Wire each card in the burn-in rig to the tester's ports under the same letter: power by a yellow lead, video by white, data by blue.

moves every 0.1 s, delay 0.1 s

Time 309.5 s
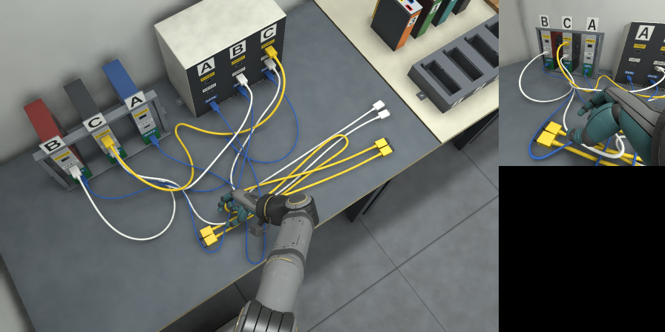C568 R486765325443577470454500589016t513519604i513559605m505536562e506687256

R484519498t501511498i502489498m500500499
R484523498t500497501i499505501m500500501
R486525499500501500500t500494501i499507501
R491523499t500489501i499513501
R496520499
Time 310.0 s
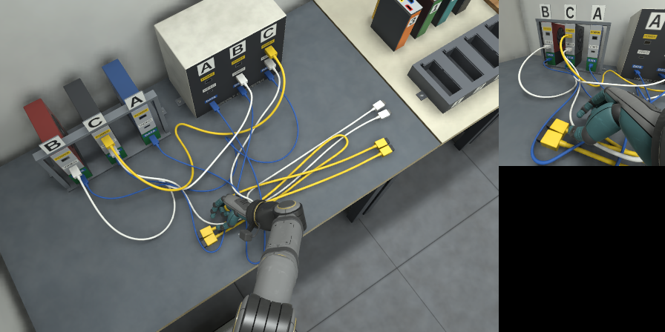C568 R480773325443576470455500589013t513522604i513557605m505536562e506688259

R500513498t500495500
R501508498
R502503497
R502501496t499498500
R503500495
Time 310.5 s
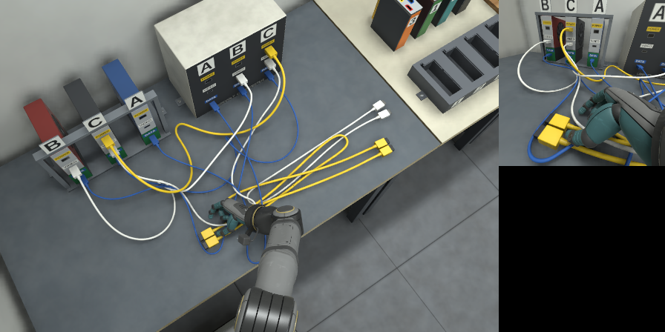C568 R480778324443576471455500589022t513516604i513564605m505536562e507689261

R502500495
R502500496
R501500497t500498500
hold
Rt500498501
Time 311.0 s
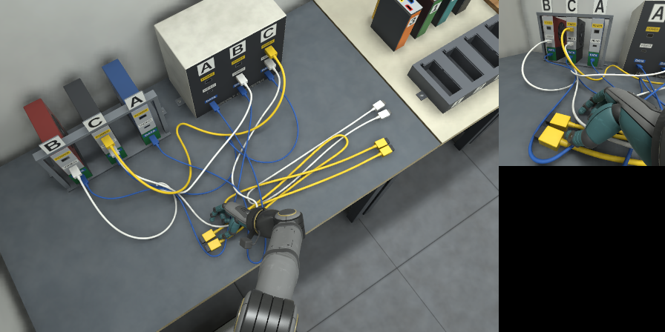C568 R481778322443576471455500589022t513515604i513564605m505536562e507688260

hold
hold
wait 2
R501500500t500496500i500503500
R501499498t500495499
R502499497
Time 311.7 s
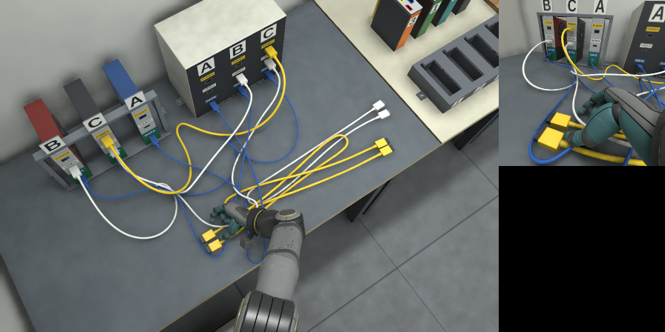C568 R481778322443576471455500589024t513514605i513564605m505536562e507688260

R502499496
R502499496
R502499497
R501499498
hold
